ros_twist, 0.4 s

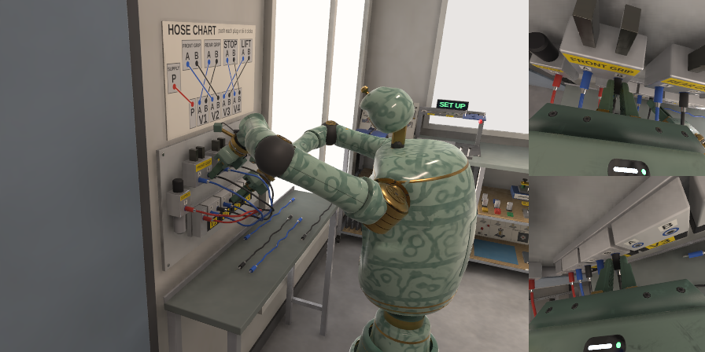R 604 26 207, 64 39 -66, 0 -86 -51, 13. L 605 169 343, 65 0 -76, 0 -100 0, 12. Base. Camera -47 1267 773, 38 -87 -32, -91 -41 3

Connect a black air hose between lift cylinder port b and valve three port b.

right_twist: {linear: {x: 0.001, y: 0.002, z: 0.000}, angular: {x: 0.00, y: 0.00, z: 0.00}}
right_gripper: {position: 0.024}
left_twist: {linear: {x: 0.001, y: 0.001, z: 0.000}, angular: {x: 0.00, y: 0.00, z: -0.01}}
left_gripper: {position: 0.024}
cmd_vel: {linear: {x: -0.002, y: 0.000}, angular: {z: 0.000}}
